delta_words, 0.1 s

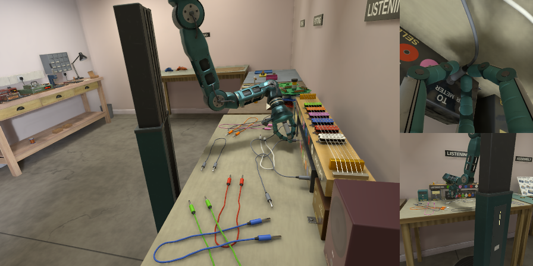R 358 459 960, 30 95 -11, 11 8 99, 13, tips 0 -22 152, 10 5 149, -10 6 150. Base. Camera 505, -4 38 92, 100 10 0

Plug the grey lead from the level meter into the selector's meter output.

R left 1 down 3 tipnear 3 tipright 6t500500500i500500500m500500500 B500500500
